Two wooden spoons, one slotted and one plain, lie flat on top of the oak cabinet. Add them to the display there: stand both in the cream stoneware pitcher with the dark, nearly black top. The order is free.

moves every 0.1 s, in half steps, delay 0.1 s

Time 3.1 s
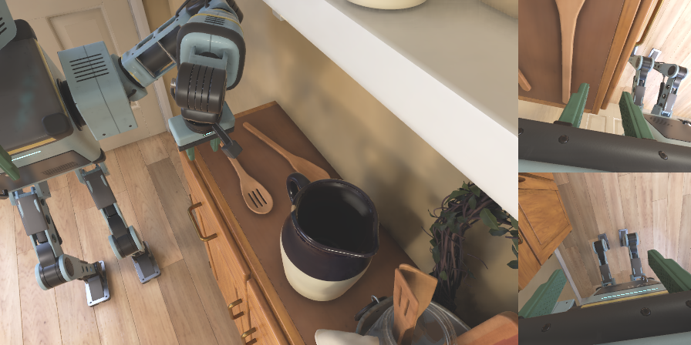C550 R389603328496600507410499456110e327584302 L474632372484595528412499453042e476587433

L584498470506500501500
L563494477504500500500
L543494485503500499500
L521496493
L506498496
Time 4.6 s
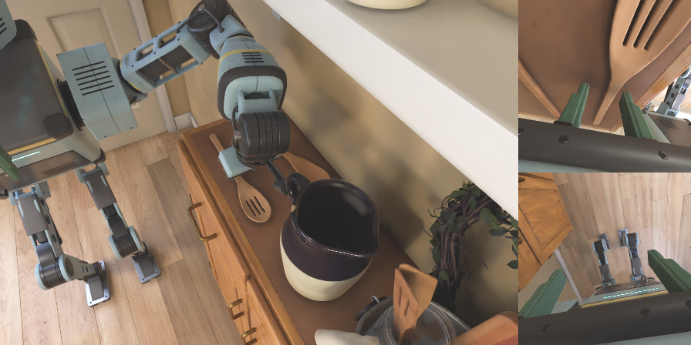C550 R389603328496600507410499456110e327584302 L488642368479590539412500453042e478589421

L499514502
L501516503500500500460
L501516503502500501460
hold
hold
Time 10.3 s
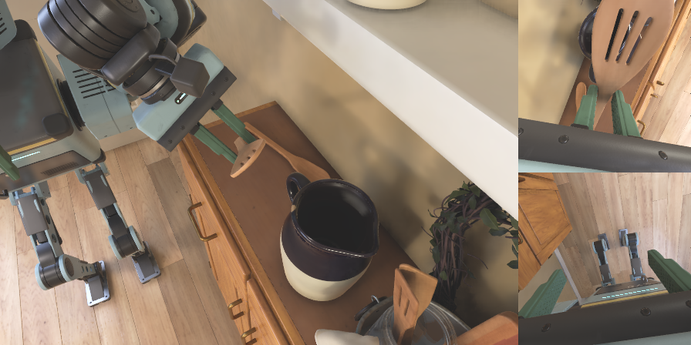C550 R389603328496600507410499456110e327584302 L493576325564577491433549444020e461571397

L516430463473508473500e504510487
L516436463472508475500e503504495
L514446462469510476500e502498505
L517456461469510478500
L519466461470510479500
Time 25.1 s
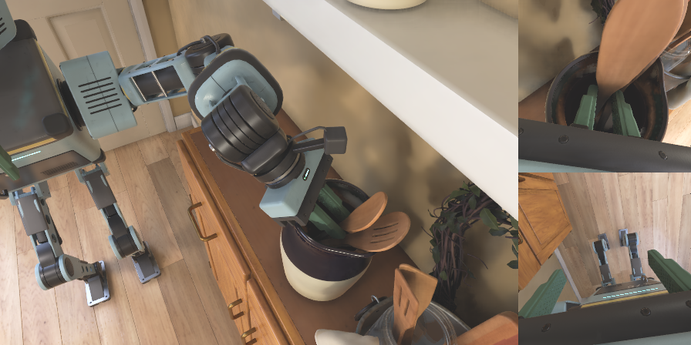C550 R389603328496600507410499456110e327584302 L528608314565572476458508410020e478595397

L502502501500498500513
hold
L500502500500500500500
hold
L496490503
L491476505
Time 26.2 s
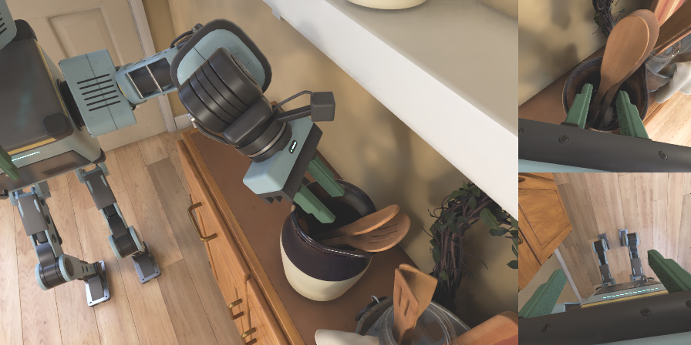C550 R389603328496600507410499456110e327584302 L522594316565573476458508410033e475589397

L417464501500500500540
L414484498500500500540
L424498496500498500527e491490496
L437504496e495496493
L453504497
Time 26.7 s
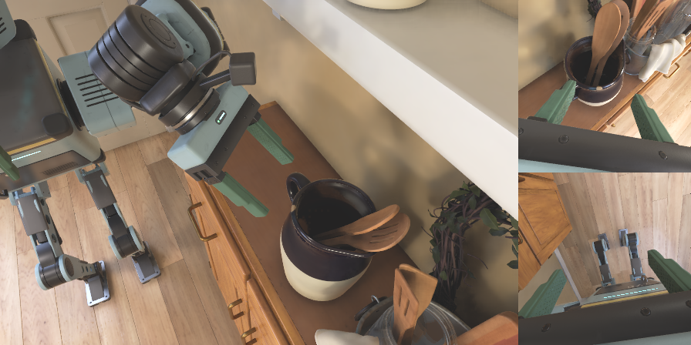C550 R389603328496600507410499456110e327584302 L499586316565572477458508410080e470583396

L471502499
L489500499
L498502499
hold
hold
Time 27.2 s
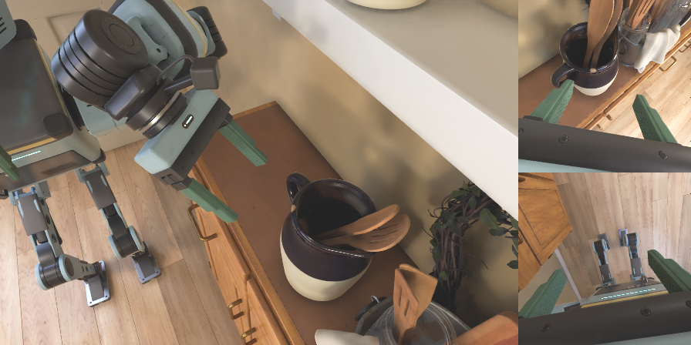C550 R389603328496600507410499456110e327584302 L494586315565572477458508409080e470582396

hold
hold
hold
hold
hold
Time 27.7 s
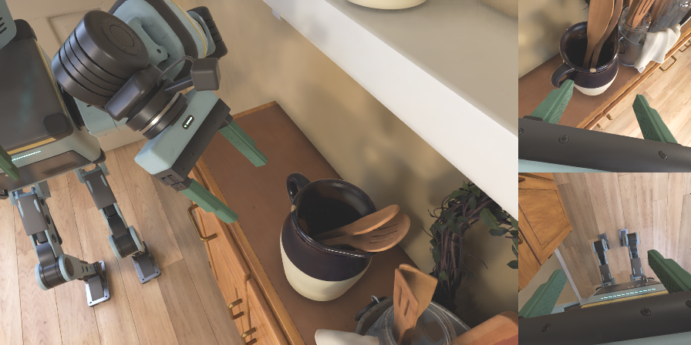C550 R389603328496600507410499456110e327584302 L494586316565572477458508409080e470582396

hold
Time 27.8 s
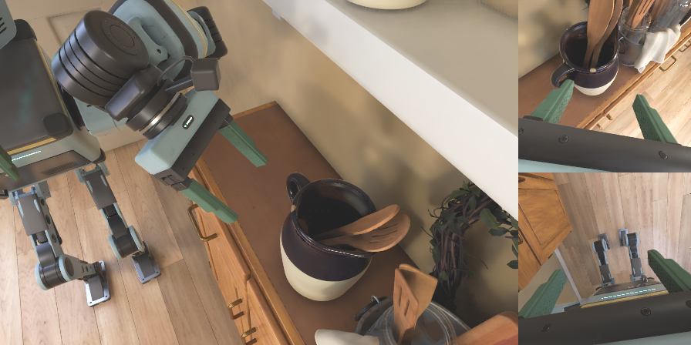C550 R389603328496600507410499456110e327584302 L494586316565572477458508409080e470582396

hold
hold
hold
hold
hold
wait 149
done
